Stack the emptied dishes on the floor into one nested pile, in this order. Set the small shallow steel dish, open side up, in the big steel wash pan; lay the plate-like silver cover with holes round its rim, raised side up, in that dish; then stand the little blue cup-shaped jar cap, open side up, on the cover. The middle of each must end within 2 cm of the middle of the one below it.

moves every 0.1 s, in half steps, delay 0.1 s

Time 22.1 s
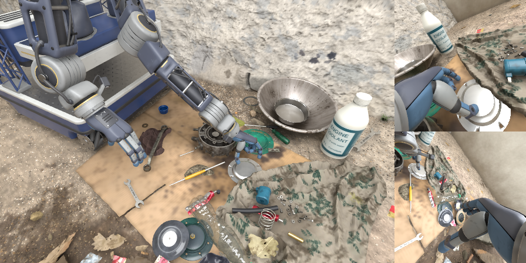C543 R454599344500600500587500451081t513490603i518589604m503590605r489590602e436475379 L542652380512591461404501473045t513500603i513422602m505463562r492466555e455558422

Lt500501498
L496504491t499499498
L490512480
L485518476
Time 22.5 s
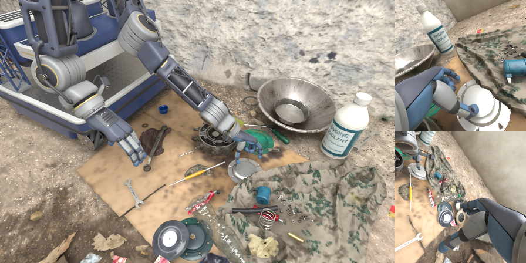C543 R454599344500600500587500451081t513490603i518589604m503590605r489590602e436475379 L542652379512591461404501473046t513500602i513421602m505463562r492466555e455559422

L487520480
L492518486
L496514495
L500510500498500501500
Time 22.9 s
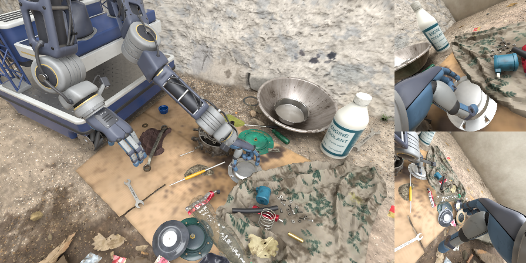C543 R454599344500600500587500451081t513490603i518589604m503590605r489590602e436475379 L539656375512591461404501473045t512500602i513421602m505463562r492466555e454567425

L500508500
hold
L498502501
hold
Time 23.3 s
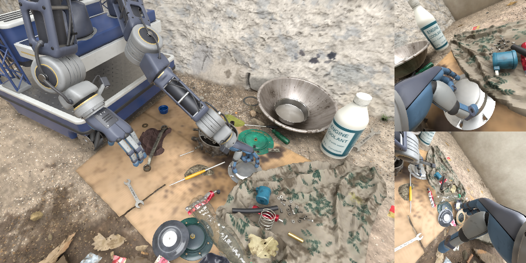C543 R454599344500600500587500451081t513490603i518589604m503590605r489590602e436475379 L539658374511591460404500473046t513500601i513420602m505463562r492466555e455569427

Lt499500499
Li499502500
Li499502501
Lt499498500
L500502503t500492500i500509500m500500499r500500499
L500504503m500500498r500500498
L500506503m500500497r500500498
L500510503t499495500m500500497r500500498
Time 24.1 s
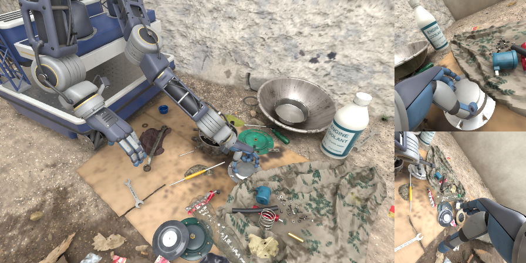C543 R454599344500600500587500451081t513490603i518589604m503590605r489590602e436475379 L539658374511591460404500473040t514496601i513424602m505463562r492466555e455569427

Lt499494500i500507501m500500497r500500498
Lt499493500i500508501r500500498
Lt500492499i501509500m500500498r500499498
Lt500491499i501510500m500500498
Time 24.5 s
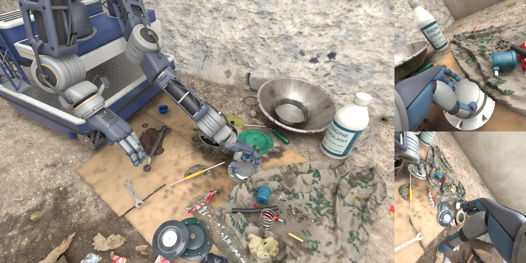C543 R454599344500600500587500451081t513490603i518589604m503590605r489590602e436476379 L539658374511591460404500473040t514496601i512424602m505463558r492466552e456569427

Lt500490499i501511500r500499498
Lt499489499i501513500m500500498
hold
L500508503t499487499i501515500r500500499
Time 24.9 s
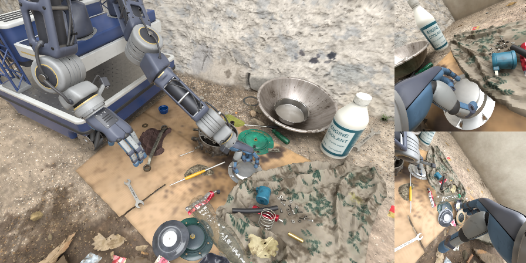C543 R454599344500600500587500451081t513490603i518589604m503590605r489590602e436476379 L539658374511591460404500473040t514496601i513424601m505463556r492465550e456569427

L498504504t499486498i501516499m500499499r500499498
L500502507t499484498i501517499m500499499
L500502510
L502500516
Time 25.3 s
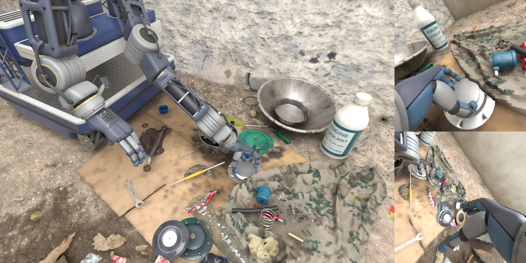C543 R454599344500600500587500451081t513490603i518589604m503590605r489590602e436476379 L539658374511591460404500473040t515495602i513423602m505462554r492464548e455568427

L500502520
L500502523i501519498m500500499r500500499
L499502526
L498502524
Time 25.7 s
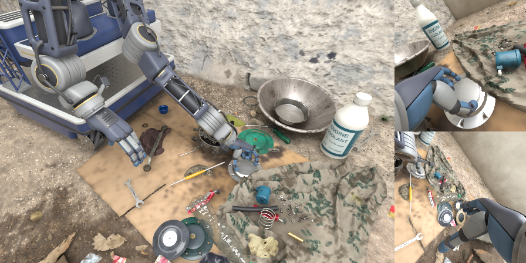C543 R454599344500600500587500451081t513490603i518589604m503590605r489590602e436475379 L539658377511591460404500473039t516494602i513423602m505462554r492464547e454566425

L498502521
hold
L499502508
Lt495486497i501519499
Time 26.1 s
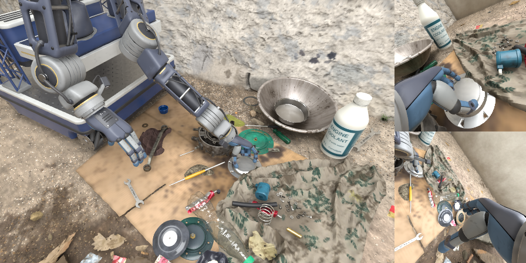C543 R454599344500600500587500451081t513490603i518589604m503590605r489590602e436475379 L539658380511591460404500473039t517494603i513423602m505462553r492464547e454564424

L499502506
hold
R527514500500490503500
R562534499500474507500
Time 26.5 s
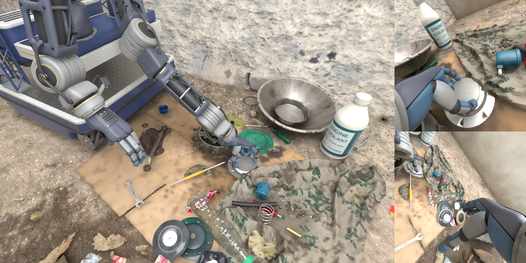C543 R454599344500600500587500451081t513490603i518589604m503590605r489590602e436475379 L539658380511591460404500473038t516493603i513422602m505462553r492464547e454563424

R583546497502466509500
R588548497502464509500
R590548497500464507500
R590548497499464508500e539562495 Lt495488497
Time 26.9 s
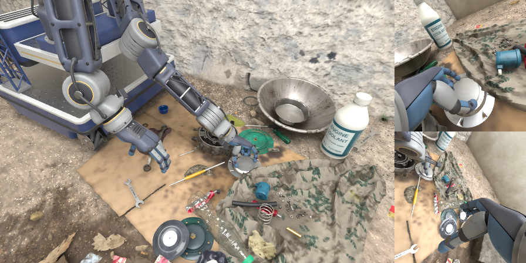C543 R469608344494600501596506471081t513490603i518589604m503590605r489590602e442484377 L539658380511591460404499473038t516492603i513422602m505462553r492464547e454563424

R588548497500464510500e546568501
R589548498502462509500e552576509
R588550497500464507500
R586550498500464507500
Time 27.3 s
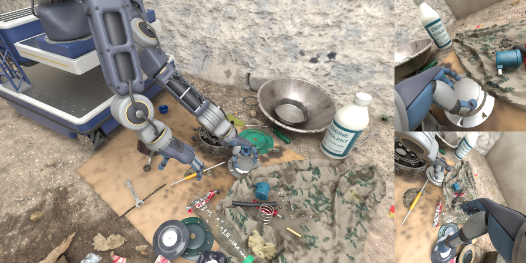C543 R488619343488599499599512498081t513490603i518589604m503590605r489590602e451499377 L539658380511591460404499473038t516492603i513422602m505462553r492464547e454563424

R581552501499468508500
R575558506500472507500
R564566515501482504500
R554574522498492501500
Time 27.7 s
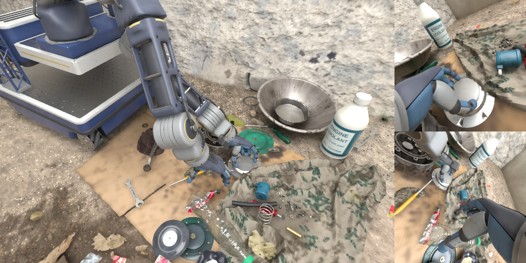C543 R506631344482598496596518522081t513490603i518589604m503590605r489590602e462519383 L539658380511591460404499473038t516492603i513422602m505462553r492464547e454563423

R544574525
R535570523
R526558521
R516544515
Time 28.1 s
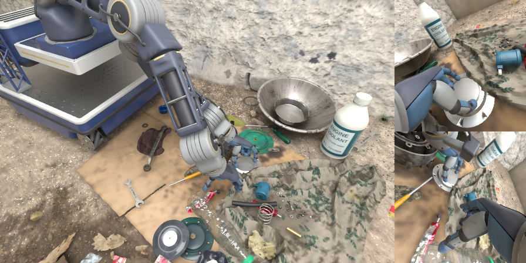C543 R515647349481598495595519525081t513490603i518589604m503590605r489590602e465539387 L539658380511591460404499473038t516492603i513422602m505462553r492464547e454563423

R508532507
R504526505
R502520503
R501516502
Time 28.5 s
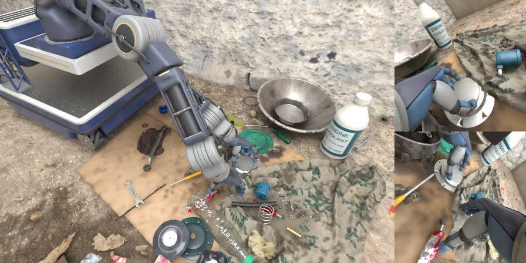C543 R518655351482598495595519525081t513490603i518589604m503589605r489590602e463550389 L539658380511591460404500473038t516492603i513422602m505462553r492464547e454563423

R500508500
R498502501 Lt494488497i502521499
hold
hold
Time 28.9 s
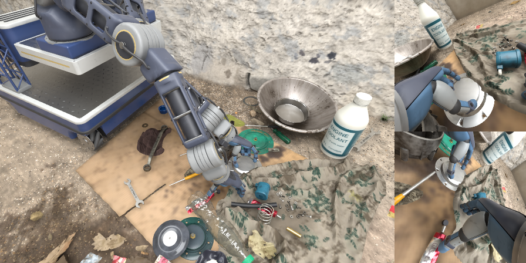C543 R518657351482598495595519525081t513490603i518589604m503589605r490590602e462553390 L539658380511591460404500473038t516492603i513422602m505462553r492464547e454563423

R498502497496490498500 L499502506
R498506494494480495500
R498508494494478492500 L501498504
R496508495496484491500 L501496504
